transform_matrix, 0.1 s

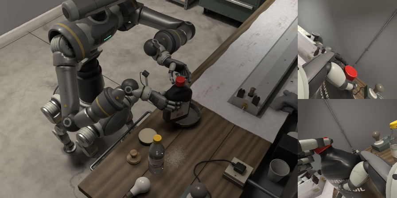R 677 -67 183, 45 83 -32, 88 -47 1, 51, tips 8 6 104, 16 69 105, 2 70 105, -11 70 102, -22 70 92. L 681 -54 276, 66 -68 -31, -72 -69 0, 35, tips 13 -7 104, 13 -72 106, 5 -37 62, -8 -34 56, -18 -33 50. Camera 1106 -824 1106, -41 54 -73, 79 61 1
right matrix: 0.140 0.882 0.449 0.677 0.291 -0.470 0.833 -0.067 0.946 0.014 -0.323 0.183; gripper: 0.051; thumb: 0.008 0.006 0.104; index: 0.016 0.069 0.105; middle: 0.002 0.070 0.105; ring: -0.011 0.070 0.102; little: -0.022 0.070 0.092
left matrix: 0.211 -0.719 0.662 0.681 -0.220 -0.695 -0.684 -0.054 0.952 -0.002 -0.305 0.276; gripper: 0.035; thumb: 0.013 -0.007 0.104; index: 0.013 -0.072 0.106; middle: 0.005 -0.037 0.062; ring: -0.008 -0.034 0.056; little: -0.018 -0.033 0.050

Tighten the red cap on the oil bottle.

right matrix: 0.137 0.882 0.450 0.676 0.292 -0.470 0.833 -0.067 0.947 0.017 -0.322 0.185; gripper: 0.037; thumb: 0.014 0.045 0.095; index: 0.017 0.049 0.102; middle: 0.003 0.058 0.103; ring: -0.011 0.065 0.101; little: -0.022 0.069 0.092
left matrix: 0.211 -0.719 0.662 0.679 -0.221 -0.695 -0.685 -0.056 0.952 -0.002 -0.306 0.275; gripper: 0.029; thumb: 0.013 -0.012 0.104; index: 0.013 -0.068 0.106; middle: 0.005 -0.036 0.062; little: -0.017 -0.032 0.050
